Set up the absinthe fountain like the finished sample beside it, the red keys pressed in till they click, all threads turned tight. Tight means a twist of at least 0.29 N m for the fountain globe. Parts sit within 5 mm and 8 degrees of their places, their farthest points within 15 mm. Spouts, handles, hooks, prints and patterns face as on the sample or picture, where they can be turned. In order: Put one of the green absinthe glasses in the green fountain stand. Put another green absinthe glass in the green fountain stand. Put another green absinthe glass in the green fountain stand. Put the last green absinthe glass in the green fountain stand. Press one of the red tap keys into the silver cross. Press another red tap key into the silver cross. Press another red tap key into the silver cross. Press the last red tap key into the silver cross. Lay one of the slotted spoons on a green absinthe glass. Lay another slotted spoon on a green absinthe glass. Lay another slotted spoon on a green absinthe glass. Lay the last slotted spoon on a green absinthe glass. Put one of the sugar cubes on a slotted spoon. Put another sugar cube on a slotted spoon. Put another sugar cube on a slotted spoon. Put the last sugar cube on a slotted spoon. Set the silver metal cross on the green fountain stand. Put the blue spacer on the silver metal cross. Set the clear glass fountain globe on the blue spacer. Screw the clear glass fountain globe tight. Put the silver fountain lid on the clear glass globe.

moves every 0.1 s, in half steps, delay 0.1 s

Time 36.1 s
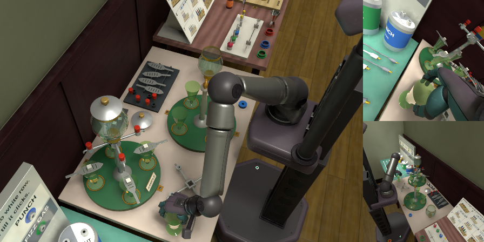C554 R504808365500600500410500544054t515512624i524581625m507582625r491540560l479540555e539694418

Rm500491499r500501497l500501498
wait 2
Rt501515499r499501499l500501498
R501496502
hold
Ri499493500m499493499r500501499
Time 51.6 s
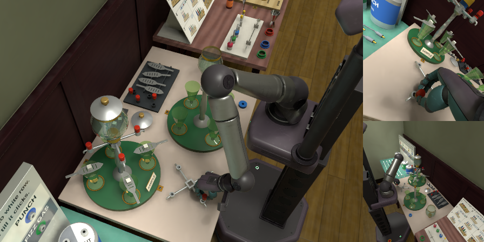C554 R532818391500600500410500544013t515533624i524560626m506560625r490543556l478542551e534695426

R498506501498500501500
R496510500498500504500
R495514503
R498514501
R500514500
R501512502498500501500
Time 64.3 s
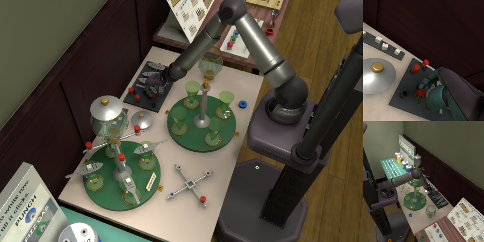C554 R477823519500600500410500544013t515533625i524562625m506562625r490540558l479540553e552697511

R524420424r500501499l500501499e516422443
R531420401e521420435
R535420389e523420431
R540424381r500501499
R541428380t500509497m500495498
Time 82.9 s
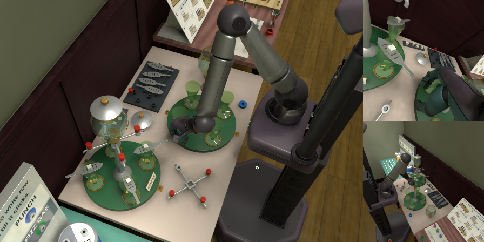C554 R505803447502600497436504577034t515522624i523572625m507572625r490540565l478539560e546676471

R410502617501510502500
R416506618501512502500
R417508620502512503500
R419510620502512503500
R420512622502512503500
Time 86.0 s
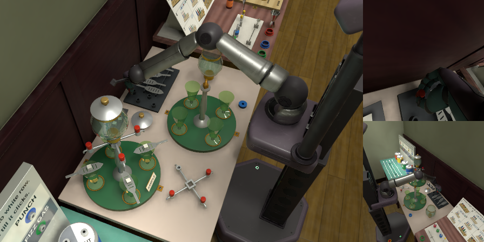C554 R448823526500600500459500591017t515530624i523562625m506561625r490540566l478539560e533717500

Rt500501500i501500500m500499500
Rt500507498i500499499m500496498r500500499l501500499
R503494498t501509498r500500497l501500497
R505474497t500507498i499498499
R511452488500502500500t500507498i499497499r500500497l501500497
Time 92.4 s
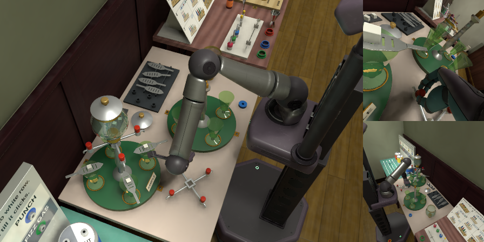C554 R507823427495600501528501596012t516533624i523560625m506559625r490543556l478542551e525702449

Rt502522491i498489496m500489494
R503504501t500508498i499496499m500496498
R503512501t500499500i499501500m499501500
Rt500497500i500503500m499503500
R502504499t500495500i500505500m500505500
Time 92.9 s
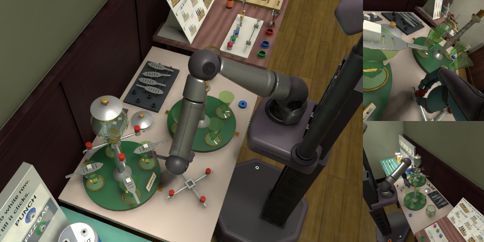C554 R507824427496600501528501596015t516531624i524562626m505560626r490543556l478542551e525703449

R502480499t499488500i500512500m500514500r500498503l500498504
R503456501t499491500m501511500r500499503l500499503
R503428501t499495500i500506500r500498506l501498506
R501408502r500499503l501499503
R503396501i500499500l500500503
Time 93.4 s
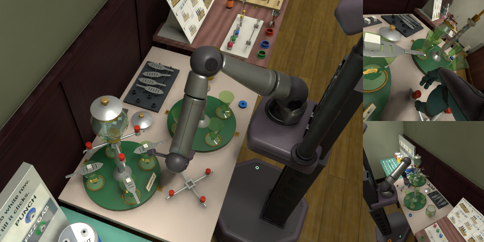C554 R507817427495600501528501596037t515521624i524573626m506573625r490541561l478540556e527700450

R501390502r500500502l500500502
R503386501
R504390502r500500502l500500502
R504418502r500500502
Rr500500502l501500501
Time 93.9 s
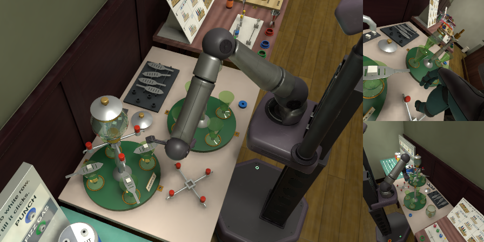C554 R507796427495600500528501596036t515521624i524572626m506573625r490541564l478540559e535686455

R503482501
Rr500499501
Rr500499501
hold
B500501500
B498509500
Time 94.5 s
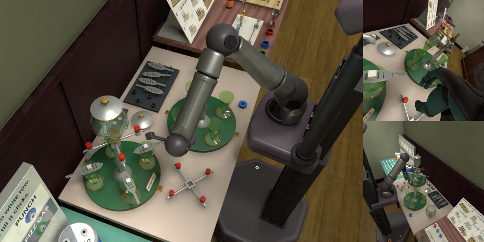C554 R507792427496600501528501596036t515521624i524572626m506573625r490540566l479540559e538683456

B496523500
B493538500
B492547500
B492547500
B494539500
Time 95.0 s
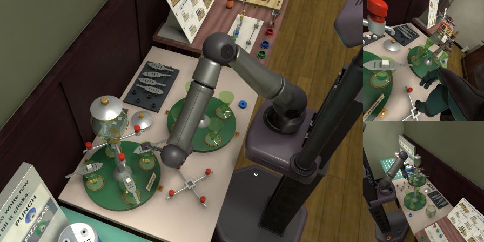C554 R504792417495600500528501596036t515521624i524572626m506573625r490540566l479540559e534683443

B496524500
hold
hold
hold
hold
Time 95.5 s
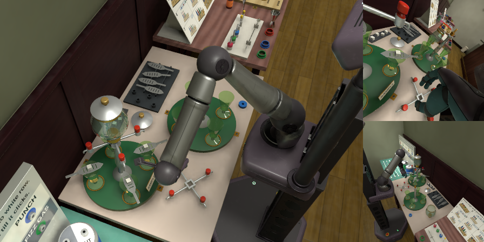C554 R500792403496600501528500596036t515521624i524572626m506573625r490540566l479540559e531682432

hold
hold
hold
hold
Ri500501500
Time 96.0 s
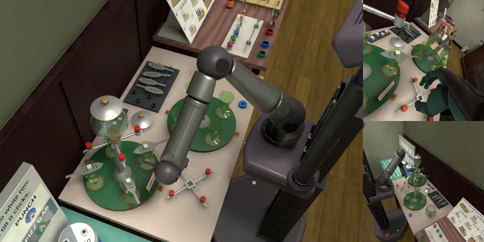C554 R500793403496600501528501596036t515521624i524572626m506573625r490540566l479540559e531683432

Rt500494501i499508501m500493497
Rt500483502i496519502m499479482
Rt500475500i494527499m499472462
Rt501475498i495524497m500481461
Rt500482497i495514496m501493470
Rm501499487
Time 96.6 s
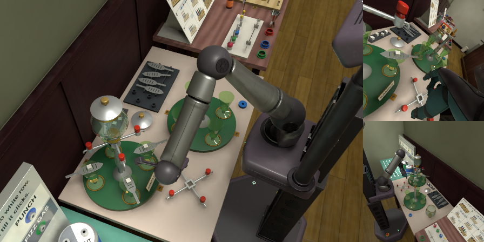C554 R500792403496600501528501596055t515502626i519596626m505546597r490540566l479540559e531683432

Rm501499493
hold
Rm500500498
R503498512t500509501i499491500
R503494543t500511501i499489500
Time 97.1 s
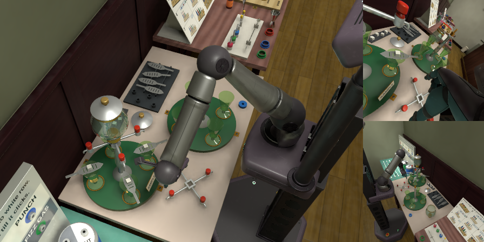C554 R500792403496600501528501596069t515488623i515601625m506543575r490540566l479540559e531683432

R504492582t500513500i500490499
R504492617500502500500t500511496i500490489
R504494639t500512489i501488482
R504498651t501513484i501490485
R501500654500502500500t501510486i501498492
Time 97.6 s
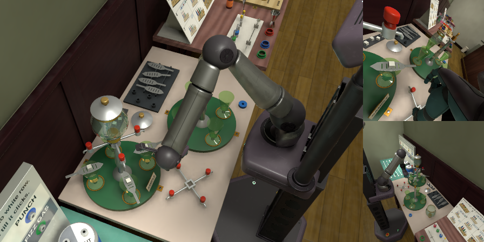C554 R500792415496600501528501596044t515505622i515584620m506544574r490540566l479540559e535678440

R503500656i501497498
R501502657501502497500t500503497
R498504656
R495508656t500504499i500496499m500500498r500500499l500500499
R493510655500502500500t500501500i500499500m499500500r499500500l500499500
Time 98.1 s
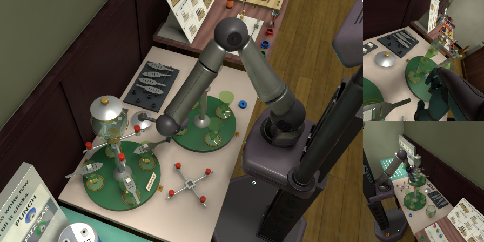C554 R500792448497600500529501596027t516518606i517575607m506544574r490540566l479540559e543674454

R490514655500504500500m500500501r500500501
R485518655m500500501r500500501l500500501
R482522653502504499500
R475528650
R471532647502504499500
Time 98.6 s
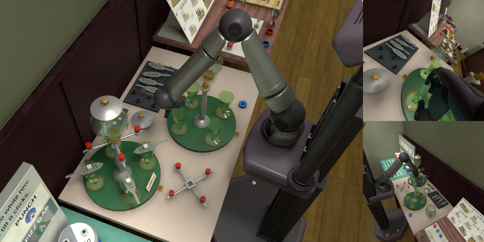C554 R497795475497600500531501595025t516519606i517574607m506544574r490540566l479539560e547676466

R468536647500504500500
R467538648
R468540647500502500500
R471540647500502500500
R474540648502502499500
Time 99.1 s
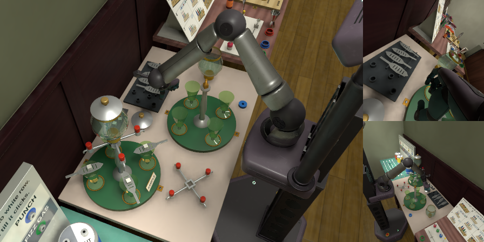C554 R491802504498600500533501594025t516519606i517574607m506544574r490540566l479539560e545686477

R476538647
R478538647502502499500
R478538647
R481538648500502500500
R481540648
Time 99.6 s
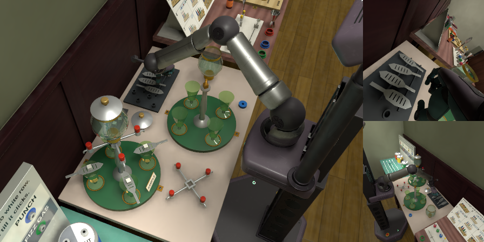C554 R485810536500600500534500594025t516519606i517574607m506544574r490540566l479539560e543702489

R482542645501502502500
R484546634
R487550616
R493548587
R497534552
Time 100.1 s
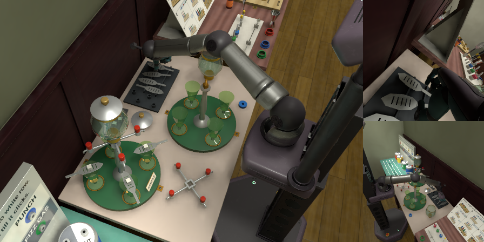C554 R481819564500600499535501594025t516519606i517574607m506544574r490540566l479539560e541725496

hold
hold
hold
hold
R502498499500502500500
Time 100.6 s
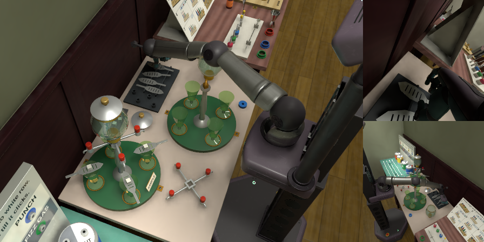C554 R480823571500600500535500594025t516519606i517574607m506544574r490540566l479539560e540735497

hold
hold
R501498497500500500500
R501502497
R499516494
R500528493
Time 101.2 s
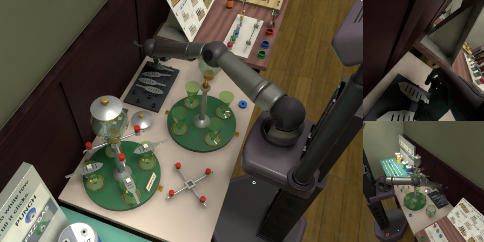C554 R480824571500600500536500593025t516519606i517574607m506544574r490540566l479539560e540736497

R500538493
R501536494
R501524497
hold
hold
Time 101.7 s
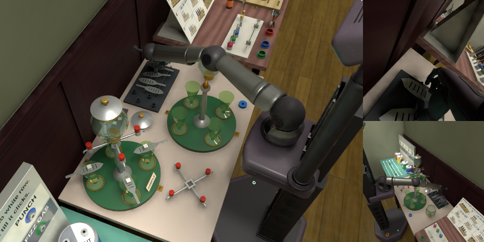C554 R480830570500600500536500593025t516519606i517574607m506544574r490540566l479539560e539741496

hold
Rt500503500i500497500
Rt501509500i501494500
Rt500503500i500497500m500500499r500500499l500500499
Rt501505500i501495500m501500500l501500500
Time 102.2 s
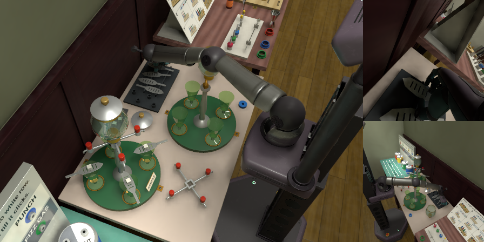C554 R480830570500600500536500593018t517524606i517570607m506544574r490540566l479539560e539742496

Rt500501500i500495500m500500501
Rm500500501
Rt500499499i500499499
Rt500503498i501497498m500500497r500501498l500500498
Rt500506497i501494497r500500497
Rm500500497r500500497l500500497
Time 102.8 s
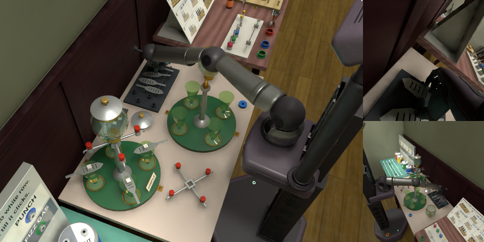C554 R480830570500600500536500593016t517524606i517568607m506544574r490540565l479539559e539742496

Rt500508498i501492498m500500497r500500497
Rm500500497r500500497l501500498
Rm500500497r500500497l501501498
Ri501492497m500500497r500500497l501501498
Rm500500497l500500498
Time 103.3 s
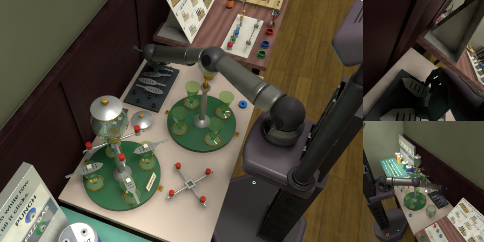C554 R480830570500600500536500593016t517525607i517568608m506544569r490540561l479540555e539742496

Rm500500497r500501497l500500498
R503488498
R502472496500502500500t500508497m500500497l500501498
R503444486502504499500
R506422468500506500500m500501498r499501499
